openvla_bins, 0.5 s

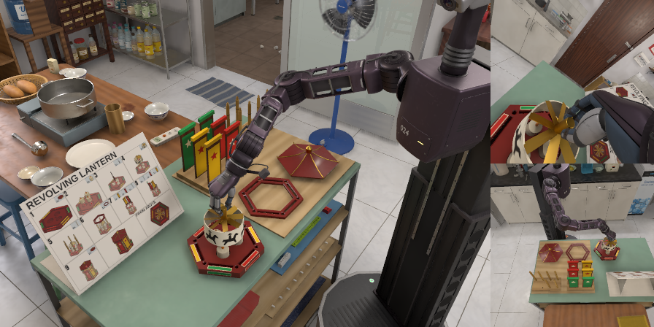R -64 130 1254, -5 79 61, -78 35 -51, 8, tips 13 28 105, 21 52 106, 5 45 105, -9 36 47, -18 35 43. Base. Camera 1049, 0 -78 -62

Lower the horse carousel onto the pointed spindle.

129 129 130 129 128 128 0 128 128 128 128 128 128 128 128 128 128 128 128 128 128 128 128 128 128
